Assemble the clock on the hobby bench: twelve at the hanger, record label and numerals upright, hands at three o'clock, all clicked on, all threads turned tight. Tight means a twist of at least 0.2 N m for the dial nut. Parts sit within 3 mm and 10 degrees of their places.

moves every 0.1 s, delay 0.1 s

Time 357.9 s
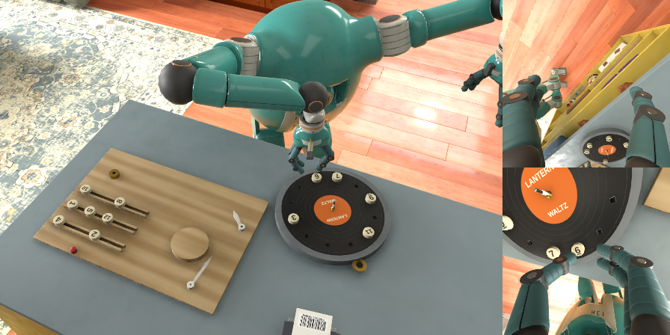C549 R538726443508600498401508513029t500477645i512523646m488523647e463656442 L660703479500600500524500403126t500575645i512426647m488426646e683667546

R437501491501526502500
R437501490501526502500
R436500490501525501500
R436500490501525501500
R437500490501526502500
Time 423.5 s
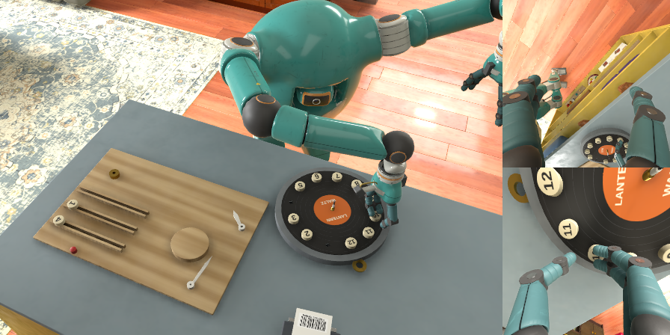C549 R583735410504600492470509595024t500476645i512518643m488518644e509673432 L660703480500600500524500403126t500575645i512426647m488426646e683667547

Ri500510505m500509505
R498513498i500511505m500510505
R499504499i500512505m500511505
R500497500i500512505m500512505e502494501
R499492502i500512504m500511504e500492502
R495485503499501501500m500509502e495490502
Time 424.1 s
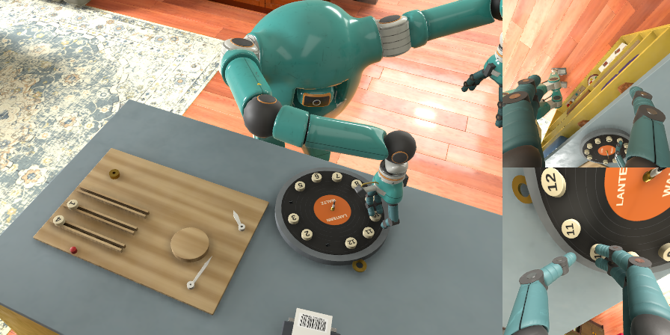C549 R584734409503600492470508595030t500476645i512523647m488523647e509672432 L660704479500600501524501403126t500575645i512426647m488426646e683667546

R488477502500503500500i500498499m500498499e489487501
R475479501500504500500i500493497m500494497e474486500
R457490502501505500500m500493497e459490498
R443498503501506500500e446494499
R437500504501507500500i500498500e440496503
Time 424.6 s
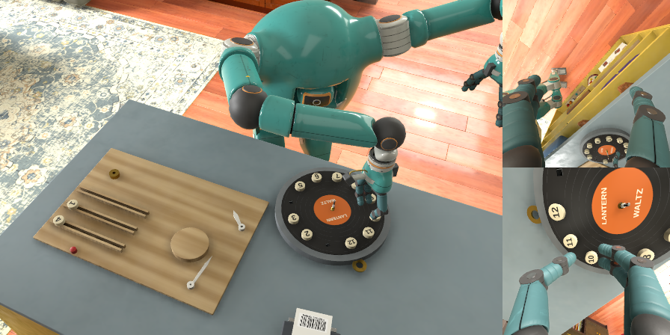C549 R573726410502600492475509596031t500476645i512525647m488525647e498666432 L660703479500600500524500403126t500575645i512426647m488426646e683667546

R435500504501507501500m500499500e439497508
R434501504501506501500i500499500e440496514
R433501504502506501500
R433500504502506500500
R434500504501506500500
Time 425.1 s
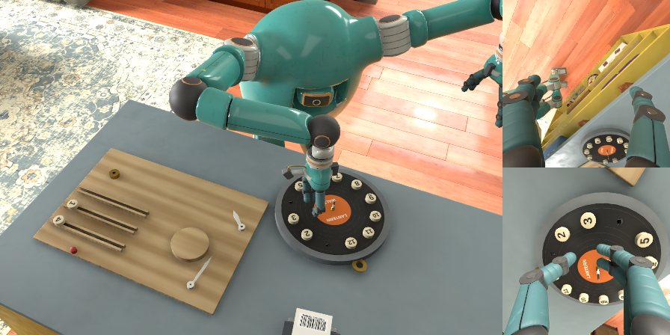C549 R537726412501600493487507599029t500476645i512523647m488523646e465664438 L660704480500600500524500403126t500575645i512426647m488426646e683667546

R434501504501506501500
R434500504502507501500
R434500504502507501500
R434500504501506500500
R434500504501506500500
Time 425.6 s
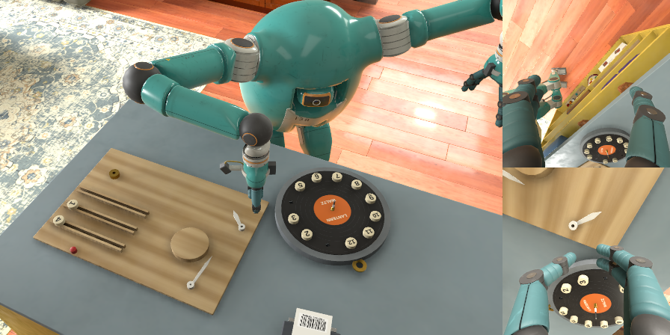C549 R502726415500600495499505600029t500476645i512523647m488523646e437667456 L660703479500600500524500403126t500575645i512426647m488426646e683667547

R434500504501506501500
R434500504501506501500
R434501504501507500500
R434501504501507500500
R434500504501506501500e487504533
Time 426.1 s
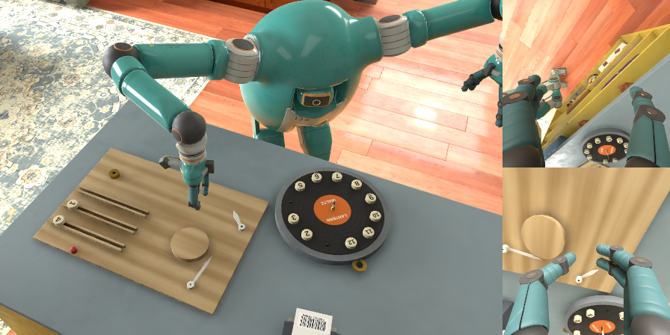C549 R466726417501600496511503599029t500476645i512523647m488523646e421669479 L660703479500600500524500403126t500575645i512426647m488426646e683667546

R434500504501506501500e490505528
R435500504500506500500e492505525
R434501504500506500500
R434500504501507501500
R434500504501507501500
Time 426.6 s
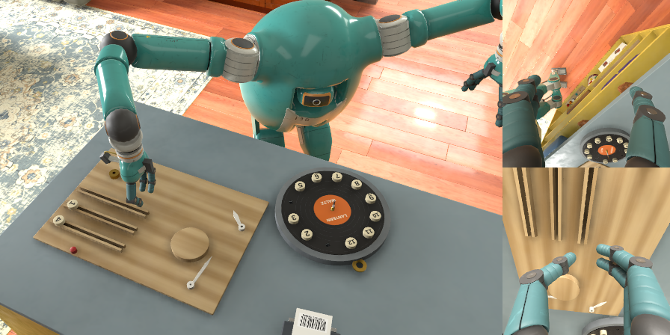C549 R430726419501600498522502598029t500476645i512523647m488523646e416671494 L660703480500600500524500403126t500575645i512426647m488426646e683667547

R434500503501506501500
R434500504501506501500e500503495
R439502504501506500500
R448504502500506500500
R462509501500505501500
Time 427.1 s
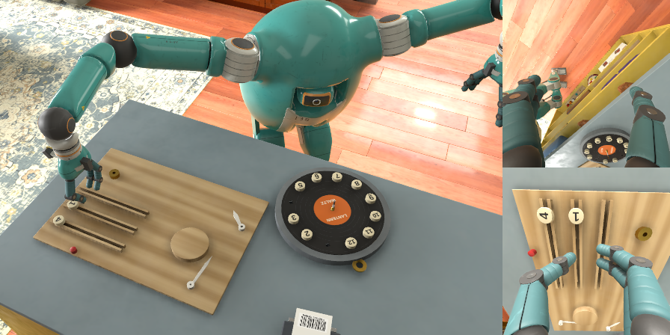C549 R395727421502600500533500594029t500476645i512523647m488523646e416671493 L660703479500600500524500403126t500575645i512426647m488426646e683666547

R480516501500504501500
R492517500
R497512500
R500507500
hold
